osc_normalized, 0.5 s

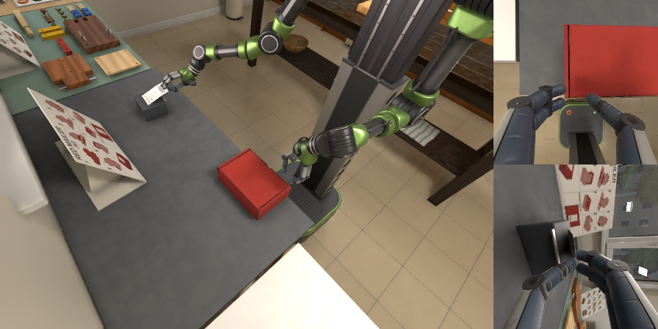R 546 -616 112, 98 -6 -18, 18 -1 98, 0, tips 0 -6 145, 12 8 147, -12 7 147. L 447 105 145, 33 -4 -94, -7 -100 2, 30, tips 0 24 146, 12 -23 146, -12 -23 147. Base. Camera 926 355 864, -43 -42 -80, -77 63 8

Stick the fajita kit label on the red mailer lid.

[-0.155, 0.010, 0.371, 0.016, 0.046, -0.003, 1.00, 0.000, 0.000, 0.000, 0.000, 0.000, 0.000, 0.000, 0.000, 0.000, 0.000, 0.000, 0.000, 0.000, 0.000, 0.000, 0.53, 0.000, 0.000, 0.000, 0.000, 0.000, 0.000, 0.000, 0.000, 0.000, 0.000, 0.000, 0.000]
